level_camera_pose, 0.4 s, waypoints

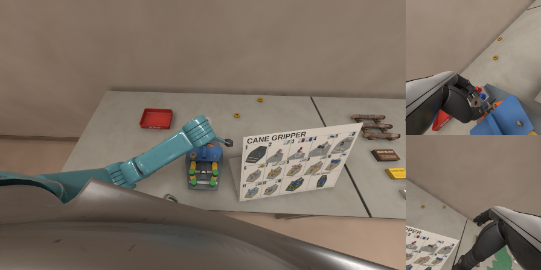R 450 129 204, 0 100 0, 26 0 97, 96, tips 15 -12 123, 21 106 124, 4 106 125. L 11 512 318, 0 100 0, -5 0 -100, 22, tips 16 -28 125, 24 -65 125, 6 -65 125. Base. Head 15 57. Camera 1426, 0 84 54, 100 0 0
R612532301500600500526500597096t500500500i500500500m500500500 L503628329500600500495500400022t500500500i500500500m500500500 B500500500 E500500

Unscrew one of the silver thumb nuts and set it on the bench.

L490633349500600500446500416007t501479494i499509497m500510496 E499500
